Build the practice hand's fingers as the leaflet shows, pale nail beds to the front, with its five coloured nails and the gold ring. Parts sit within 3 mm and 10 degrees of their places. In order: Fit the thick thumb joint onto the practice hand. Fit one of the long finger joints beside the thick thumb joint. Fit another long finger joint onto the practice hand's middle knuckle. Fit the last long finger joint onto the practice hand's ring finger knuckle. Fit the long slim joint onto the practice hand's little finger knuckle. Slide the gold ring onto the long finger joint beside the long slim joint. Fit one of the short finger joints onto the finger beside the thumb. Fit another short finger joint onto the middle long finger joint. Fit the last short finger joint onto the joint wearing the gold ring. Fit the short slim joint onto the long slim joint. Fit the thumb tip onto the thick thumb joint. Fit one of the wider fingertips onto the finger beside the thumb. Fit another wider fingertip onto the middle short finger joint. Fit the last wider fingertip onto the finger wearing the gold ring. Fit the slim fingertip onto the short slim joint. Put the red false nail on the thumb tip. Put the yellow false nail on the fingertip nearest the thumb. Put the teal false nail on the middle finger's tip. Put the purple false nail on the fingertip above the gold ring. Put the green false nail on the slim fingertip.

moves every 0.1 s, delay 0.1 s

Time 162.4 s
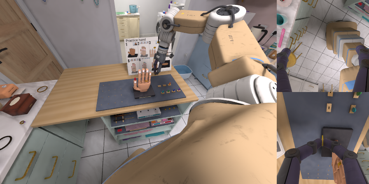C549 R525593385486599497520500402000t500492645i500506646e567517344 L396549235500600500576500565126t500575646i500426647e399482180 E460548

R465457487e471468493
R465457483e472468490
R465460477e475470488
R467464472e480473487
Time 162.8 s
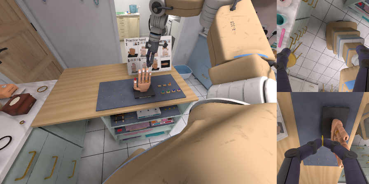C549 R511576378486599498519500402000t500492645i500506646e558503340 L396549235500600500576500565126t500575646i500426647e399481180 E460548

R472472469499501500500e487479489
R478482470e492484491
R486494476e497492495
R492503484
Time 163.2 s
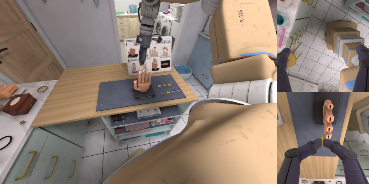C548 R501568367487599498519500402000t500492645i500506646e555496336 L396550235500600500576500565126t500575646i500426647e399482181 E460548

R497505492
R500502497
hold
hold
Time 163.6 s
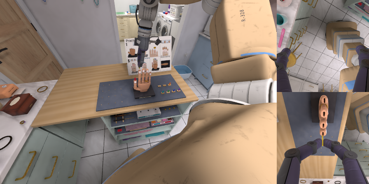C549 R500570365487599497519499402000t500492645i500506646e555497336 L396549235500600500576500565126t500575646i500426647e399482180 E460548

hold
hold
R501499499
hold
hold
R501499499
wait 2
R501500498
R501502497
R501504497
